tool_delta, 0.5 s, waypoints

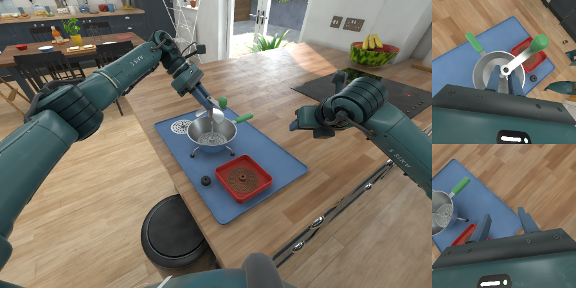R 250 313 428, 4 75 66, 100 -1 -5, 58. L -22 296 529, 63 76 -17, -26 0 -96, 18. Base. Head 11 41. Camera 486, 0 66 75, 100 0 0

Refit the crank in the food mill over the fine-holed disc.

R496526495497502505503 L502501503500500500489 B500500500
